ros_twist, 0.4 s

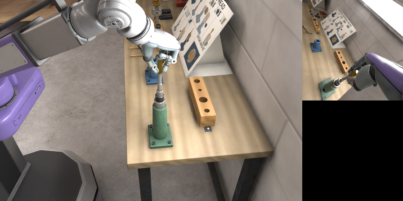R 648 -69 274, 0 0 -100, 72 69 0, 6, tips 16 38 122, 24 59 122, 6 58 123, -8 29 64, -17 31 57. Camera 721 -673 705, -12 74 -67, 99 13 -3

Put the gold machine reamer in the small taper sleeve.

twist: {linear: {x: 0.000, y: 0.001, z: -0.042}, angular: {x: 0.00, y: 0.00, z: 0.00}}
gripper: {position: 0.000}
thumb: {thumb_x: 0.000, thumb_y: 0.000, thumb_z: 0.000}
index: {index_x: 0.000, index_y: 0.000, index_z: 0.000}
middle: {middle_x: 0.000, middle_y: 0.000, middle_z: 0.000}
ring: {ring_x: 0.000, ring_y: 0.000, ring_z: 0.000}
little: {little_x: 0.000, little_y: 0.000, little_z: 0.000}
